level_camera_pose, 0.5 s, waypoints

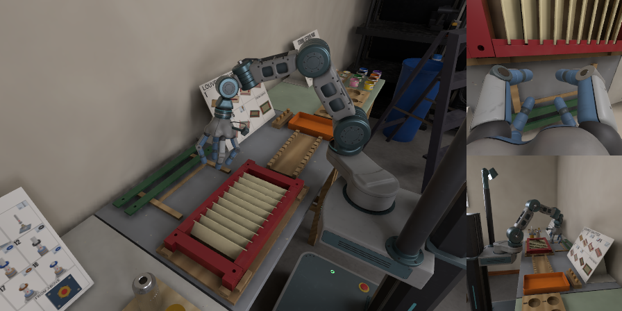R -58 600 794, -15 95 -27, -97 -20 -17, 65, tips 0 -42 157, 42 0 158, 0 42 158, -42 0 158. Base. Camera 696, 0 59 81, 100 -1 0
R486650449485595473403480483065t500500500i500500500m500500500r500500500 B500500500

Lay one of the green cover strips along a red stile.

R453652452502600495402501481065t500501500
